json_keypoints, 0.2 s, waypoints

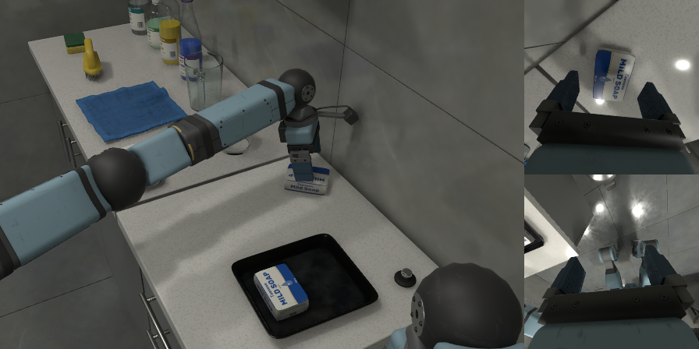R 580 66 261, 0 0 -100, 0 -100 0, 94. L 711 748 64, 18 -10 -98, -46 -89 1, 94. Camera 360 -151 770, 21 76 -61, 97 -25 2
{"right": {"points": [580.5, 66.1, 380.6, 580.5, 123.2, 260.7, 580.5, 9.2, 260.6]}, "left": {"points": [689.0, 759.8, 180.9, 684.8, 697.4, 63.8, 736.7, 798.6, 63.2]}}

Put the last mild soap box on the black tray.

{"right": {"points": [580.6, 66.7, 380.4, 580.6, 123.7, 260.4, 580.6, 9.7, 260.3]}, "left": {"points": [691.8, 758.3, 147.7, 686.9, 696.6, 30.2, 739.8, 797.5, 30.1]}}
